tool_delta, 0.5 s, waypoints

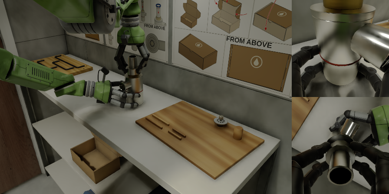R -55 286 802, 0 100 1, -98 0 18, 31, tips 18 -23 146, 18 24 146, -18 24 146, -18 -24 146. L -56 394 803, 95 27 18, 18 1 -98, 56, tips 18 37 146, 18 -35 146, -18 -36 146, -18 38 146. Base. Camera 426, -1 45 89, 100 3 0

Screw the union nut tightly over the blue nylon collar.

R501500503501500627486t500516494i502475490m502477491r502524491 L500500500500501500485t500468490i501547478m501548479r501453483 B500500500
